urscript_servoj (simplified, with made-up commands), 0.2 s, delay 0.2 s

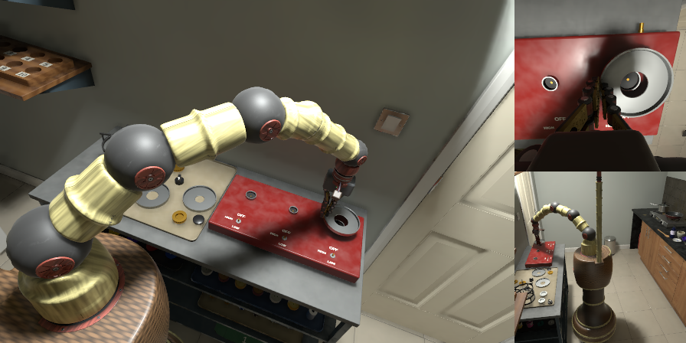R joints 44 50 19 55 0 55 -42, 583 -533 121, 0 0 -100, -4 -100 0, 2. Torso joints 304. Base. Camera -166 -377 912, 72 11 -68, 28 -95 14
servoj([0.7685, 0.8701, 0.3332, 0.9653, 0.0016, 0.9606, -0.7292])
rq_move(251)
set_torso([0.304])
set_base([0.000, 0.000, 0.0000])

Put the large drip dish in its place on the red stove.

servoj([0.7664, 0.8921, 0.3487, 0.9646, -0.0005, 0.9227, -0.7259])
rq_move(254)
